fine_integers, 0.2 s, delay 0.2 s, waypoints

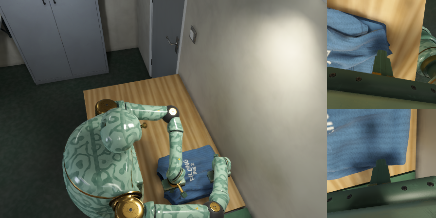R 544 -101 117, 12 0 -99, 99 0 12, 0. L 292 -76 112, -1 0 -100, -100 -2 1, 0. Base. Camera 37 -512 1381, 23 59 -77, 95 -30 5
54362,-10116,11721,21577,21558,1297,0,29202,-7634,11193,22365,-22018,-132,0,0,0,0

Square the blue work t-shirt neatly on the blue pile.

54805,-10040,11429,21558,21523,1369,0,29260,-8206,10655,22260,-21977,-37,24,26,-4,0
